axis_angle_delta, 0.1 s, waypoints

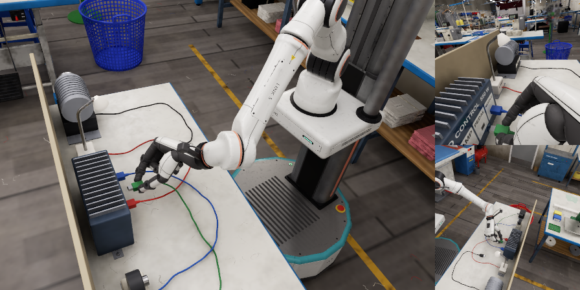R 762 27 70, 65 -12 -75, -19 -98 -1, 3, tips 22 50 176, 22 85 178, 9 64 89, -14 61 79, -31 60 72. Base. Camera 1026 613 817, -48 -55 -69, -80 59 9

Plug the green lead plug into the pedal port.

position: 0.8 -0.7 -0.7; rotation: -0.89 -0.39 -0.23 0.4; gripper: 0.0; thumb: 0.2 1.8 -0.6; index: 0.3 -1.9 -0.7; middle: 0.0 0.0 0.0; ring: 0.0 -0.1 0.1; little: 0.1 -0.1 0.0
base: 0.0 0.0 0.0
